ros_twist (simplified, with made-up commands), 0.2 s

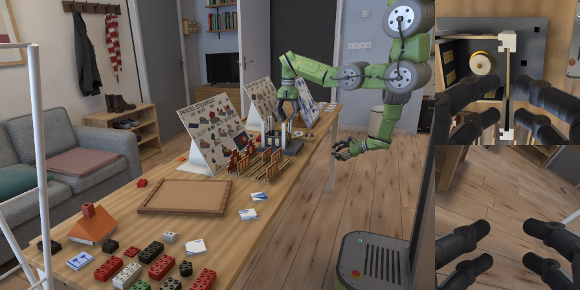R 322 -364 636, 88 -22 -42, 5 -84 55, 29, tips 18 -23 147, 18 22 147, -18 22 147, -18 -22 147. L 502 -1 919, 2 -2 -100, -100 2 -2, 13, tips 19 14 147, 18 -14 146, -18 -14 147, -18 15 147. Base. Camera 130 1302 1278, 47 -81 -34, -87 -48 -7

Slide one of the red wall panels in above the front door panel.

right_twist: {linear: {x: 0.000, y: 0.000, z: 0.000}, angular: {x: 0.00, y: 0.00, z: 0.00}}
right_gripper: {position: 0.030}
right_thumb: {thumb_x: 0.000, thumb_y: 0.000, thumb_z: 0.000}
right_index: {index_x: 0.000, index_y: 0.000, index_z: 0.000}
right_middle: {middle_x: 0.000, middle_y: 0.000, middle_z: 0.000}
right_ring: {ring_x: 0.000, ring_y: 0.000, ring_z: 0.000}
left_twist: {linear: {x: 0.007, y: 0.025, z: 0.121}, angular: {x: 0.00, y: 0.00, z: 0.00}}
left_gripper: {position: 0.013}
left_thumb: {thumb_x: 0.000, thumb_y: 0.000, thumb_z: 0.000}
left_index: {index_x: 0.000, index_y: 0.000, index_z: 0.000}
left_middle: {middle_x: 0.000, middle_y: 0.000, middle_z: 0.000}
left_ring: {ring_x: 0.000, ring_y: 0.000, ring_z: 0.000}
cmd_vel: {linear: {x: 0.000, y: 0.000}, angular: {z: 0.00}}
